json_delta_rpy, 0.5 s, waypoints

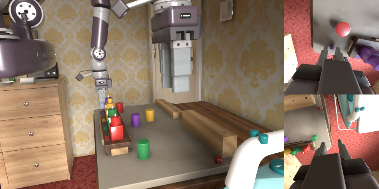R 406 -323 229, 2 -1 -100, 0 -100 1, 42. L 299 224 57, 1 0 -100, -1 -100 0, 27. Base. Camera 262 -658 291, 23 95 -22, 97 -25 -4

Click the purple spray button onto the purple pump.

{"right": {"position": {"x": 0.2, "y": 0.1, "z": 0.0}}, "left": {"position": {"x": 0.6, "y": -0.9, "z": -23.1}}, "base": {"forward": 0.1, "left": 0.0, "turn_left": 0.0}}
